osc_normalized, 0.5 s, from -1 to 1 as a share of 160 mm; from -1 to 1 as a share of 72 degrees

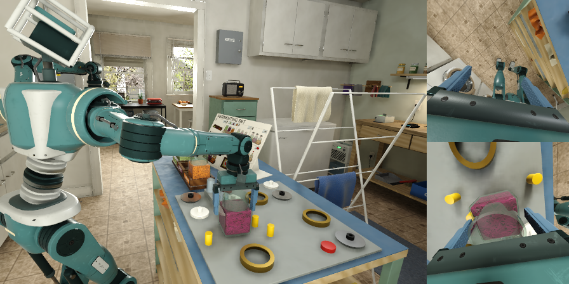R 201 -609 79, 0 1 -100, -69 73 0, 110. L 352 221 288, 0 0 -100, 0 -100 0, 110. Base. Camera -434 -868 469, 85 46 -25, 48 -88 3

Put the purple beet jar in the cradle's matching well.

[0.003, 0.004, -0.046, 0.000, 0.000, 0.000, -1.00, 0.000, 0.000, 0.000, 0.000, 0.000, 0.000, -1.00, 0.000, 0.000, 0.000]
